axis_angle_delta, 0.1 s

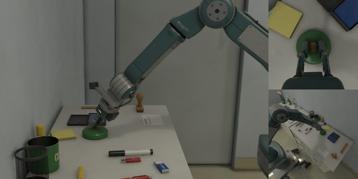R 666 -174 44, 49 -42 -77, -64 -77 2, 19. Base. Camera 562 1057 482, -2 -97 -25, -100 2 1

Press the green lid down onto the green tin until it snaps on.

position: 0.3 0.7 2.2; rotation: -0.03 -0.01 1.00 0.5; gripper: 1.0
